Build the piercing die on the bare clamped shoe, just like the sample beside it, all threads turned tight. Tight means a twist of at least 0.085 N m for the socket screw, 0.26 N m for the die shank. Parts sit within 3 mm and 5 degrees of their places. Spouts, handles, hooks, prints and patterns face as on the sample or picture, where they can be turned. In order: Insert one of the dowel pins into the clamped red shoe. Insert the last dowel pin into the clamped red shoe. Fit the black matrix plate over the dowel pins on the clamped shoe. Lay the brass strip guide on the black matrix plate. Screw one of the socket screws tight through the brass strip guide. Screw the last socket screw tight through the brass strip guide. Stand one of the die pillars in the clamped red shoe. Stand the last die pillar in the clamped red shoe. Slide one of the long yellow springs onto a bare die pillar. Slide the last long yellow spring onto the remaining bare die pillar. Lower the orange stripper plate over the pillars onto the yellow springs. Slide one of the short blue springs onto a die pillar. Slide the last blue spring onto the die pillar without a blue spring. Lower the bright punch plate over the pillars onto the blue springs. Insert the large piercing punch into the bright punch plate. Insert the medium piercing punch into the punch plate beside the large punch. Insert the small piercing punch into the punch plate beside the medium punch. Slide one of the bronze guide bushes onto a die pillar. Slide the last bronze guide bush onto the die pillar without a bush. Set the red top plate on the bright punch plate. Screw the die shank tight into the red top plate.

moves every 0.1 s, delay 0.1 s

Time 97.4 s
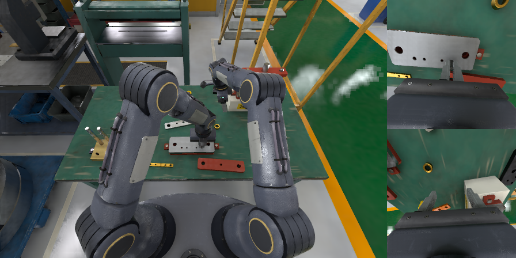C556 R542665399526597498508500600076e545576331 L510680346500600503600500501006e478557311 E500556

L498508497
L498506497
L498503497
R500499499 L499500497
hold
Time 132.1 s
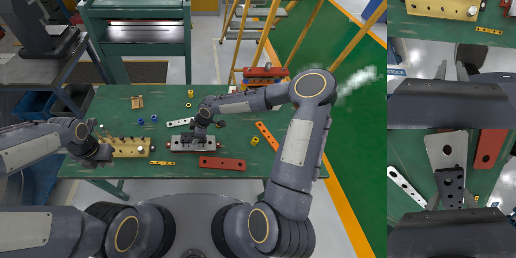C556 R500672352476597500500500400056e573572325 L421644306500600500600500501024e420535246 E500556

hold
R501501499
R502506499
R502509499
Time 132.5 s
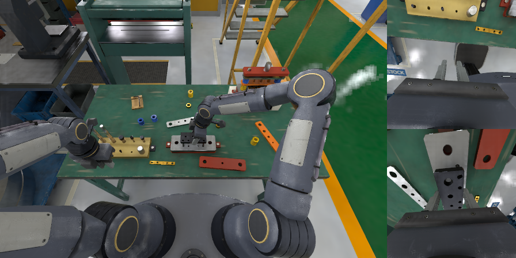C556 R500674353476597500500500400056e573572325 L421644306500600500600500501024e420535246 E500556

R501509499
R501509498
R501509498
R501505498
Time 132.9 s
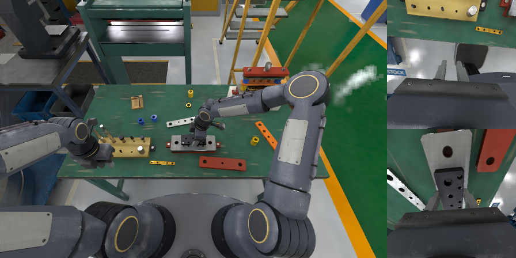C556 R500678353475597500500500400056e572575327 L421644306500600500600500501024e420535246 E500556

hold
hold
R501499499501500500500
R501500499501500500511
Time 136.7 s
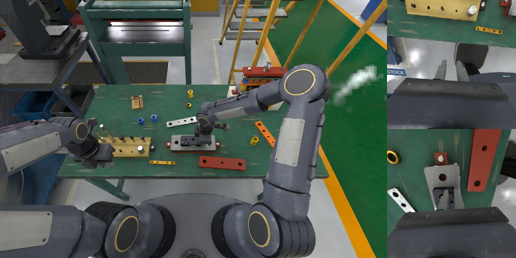C556 R512678348500600501500501400013e566568325 L421644306500600500600500501024e420535247 E500556

R500522499
R500524499
R500523499
hold
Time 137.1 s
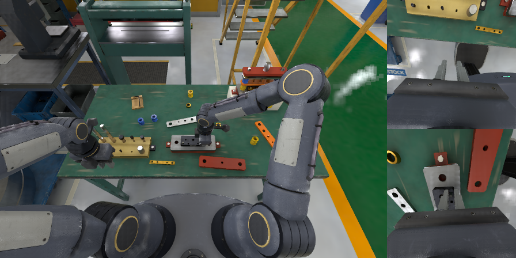C556 R512680348500600501500501400013e566568326 L421644306500600500600500501024e420535247 E500556

R500513500
R500509500
R500505500
R500501500
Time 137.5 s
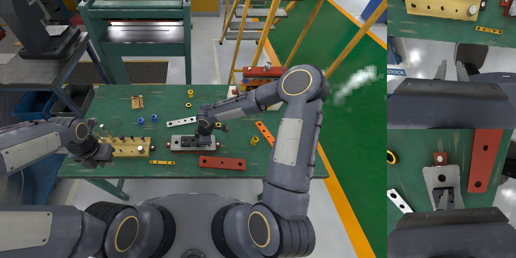C556 R513680348500600501500501400013e566568326 L421644306500600500600500501024e420535247 E500556

hold
hold
hold
hold
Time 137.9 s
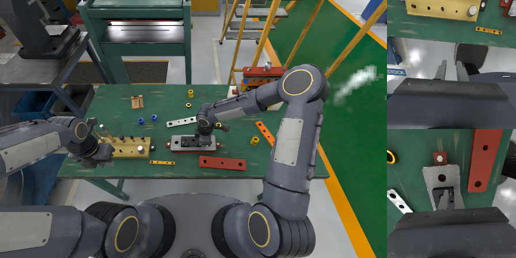C556 R513680348500600500500500400012e566568325 L421644306500600500600500501024e420535246 E500556

R500493500 L498504505
R499485499 L495510513
R493482496 L491518526
R483485492 L488525536
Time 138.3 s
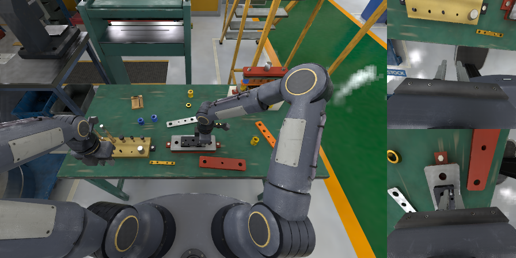C556 R512676348500600500500500400012e566567324 L420646310500600500600500501024e420534251 E500556

R468493487500501500500 L486529543
R456500482500502500500e467504508 L485531545
R450505478e460508510 L485530543
R448506477500501500524e456510508 L486528541501501500500
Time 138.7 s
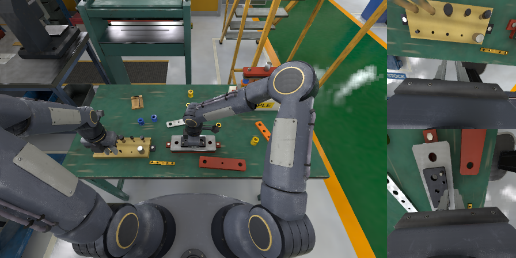C556 R498674342500600500499500400012e558566324 L414659327500600499600500501024e423536278 E500556

R446507477500502500500 L489522532
R447508478 L494514521
R450507478500501501500 L498506509
R454506480500501501500
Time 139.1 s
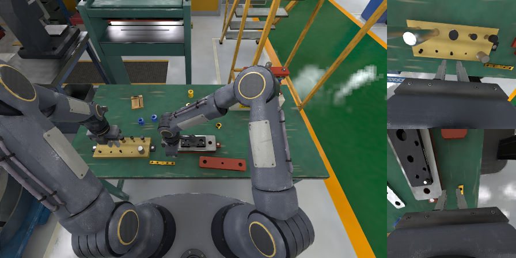C556 R473678331500600500497500400036e535571326 L410667339500600499600500500024e422545295 E500556

R464505484
R476503489500501500500
R489501495
hold
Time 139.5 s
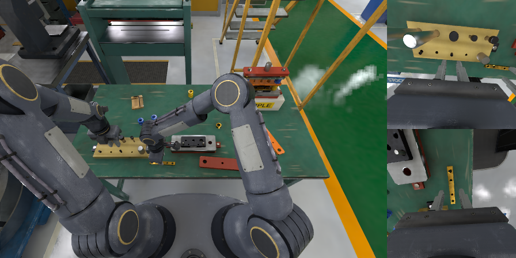C556 R462679327501600500495500400036e525573325 L410667340500600500600500500024e422545296 E500556

hold
hold
hold
R501505499
R501512500
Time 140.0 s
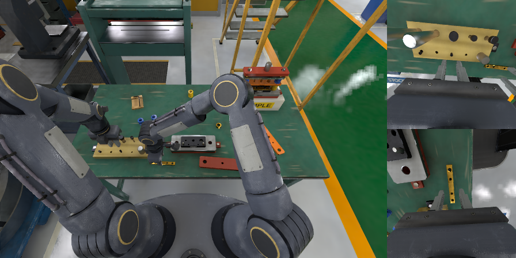C556 R462679327500600500495500400036e524574325 L410667340500600500600500500024e422545296 E500556

R501520500e495514506
R501524500e494517506
R501521499e494514504
R500515499501500501500e495509502
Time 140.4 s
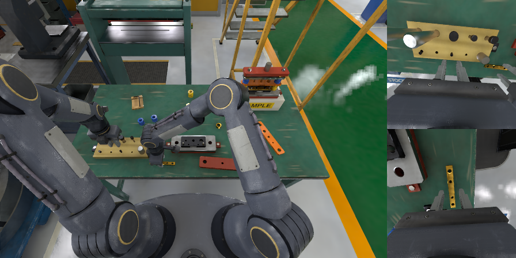C556 R462687327500600500495500400036e522578326 L410667340500600500600500500024e422545296 E500556

R500507499
R501502499
hold
R501500499500500500464
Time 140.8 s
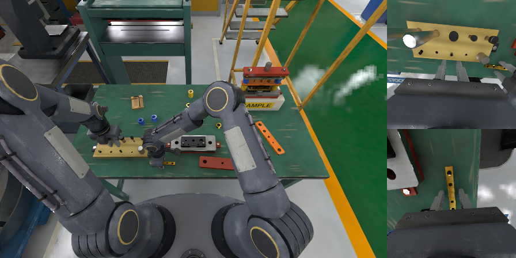C556 R462691327500600500495500400036e521581327 L410667340500600500600500500024e422545295 E500556

hold
hold
hold
hold
hold
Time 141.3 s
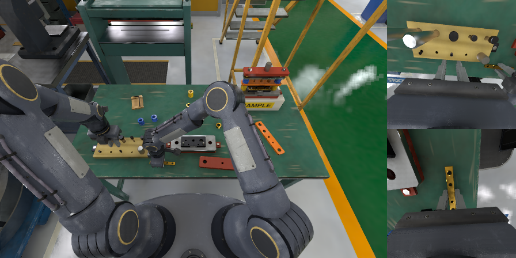C556 R462691327500600500495500400016e521581327 L410667340500600500600500500024e422545296 E500556

hold
hold
R502490500
R505481502
R515473507500499500500
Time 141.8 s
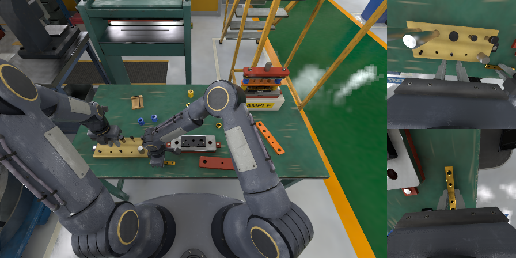C556 R462689327500600500495500400016e522580327 L410667340500600500600500500024e422545295 E500556

R526470512
R536470518500499500500
R543474521500498500500
R547479523
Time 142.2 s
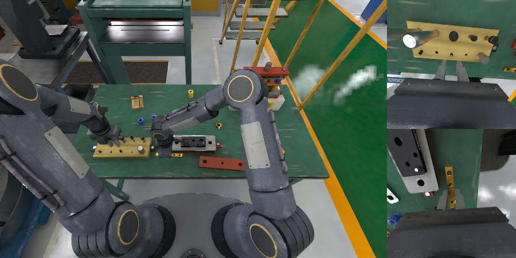C556 R474677333500600500497500400016e533572326 L410667340500600500600500500024e422545296 E500556

R549482524500498500500e547490499
R549487525e546494498
R547493523500498500500
R533501515
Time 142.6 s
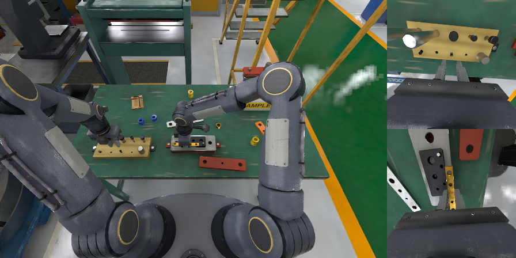C556 R493671344499600500499500400016e552567325 L410667339500600500600500500024e422545296 E500556

R519507509
R507507503
hold
hold
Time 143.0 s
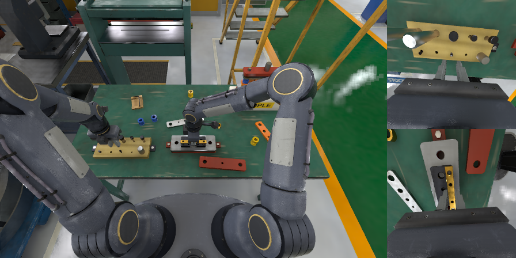C556 R500673347500600500500500400016e559568325 L410667339500600500600500500024e422545295 E500556

hold
R500503499
R500507499
R500510499
R500510500
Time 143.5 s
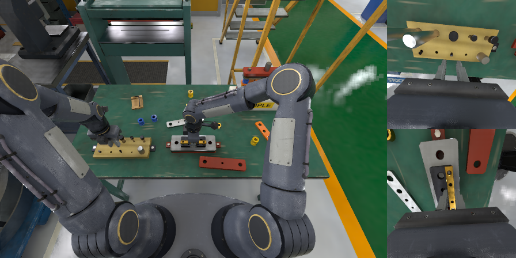C556 R500676347500600500500500400016e558569326 L410667339500600500600500500024e422545295 E500556

R501510499
R501509498
R501509498
R502507498
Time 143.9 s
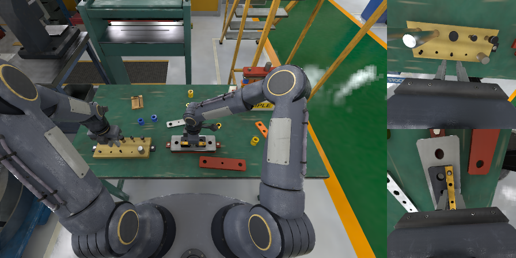C556 R500679348499600500500500400016e558570327 L410667340500600500600500500024e422545296 E500556

R502508498
R502509498
R501509498
hold
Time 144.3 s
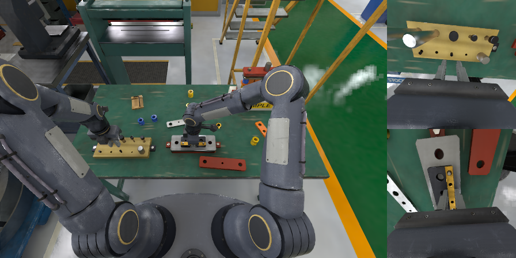C556 R500680348500600500500500400016e557571328 L410667340500600500600500500024e422545296 E500556

R501503498
R501500499
hold
R501499499
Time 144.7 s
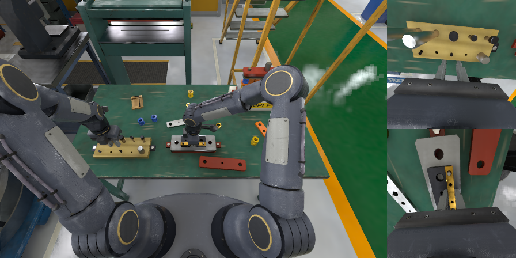C556 R500680348500600500500500400016e557571328 L410667340500600500600500500024e422545296 E500556

hold
hold
R501500499500500500510
R501500499500500500509
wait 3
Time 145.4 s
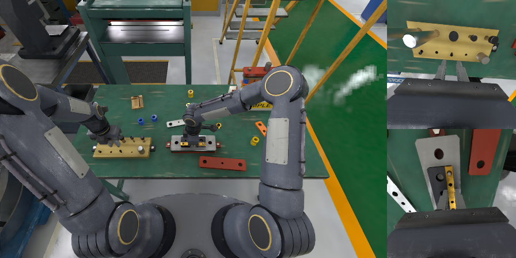C556 R500680348500600500500500400023e557571328 L410667340500600500600500500024e422545296 E500556

hold
R501496498 L500503499
R502490498 L500510500
R510484497500501499500 L501520500
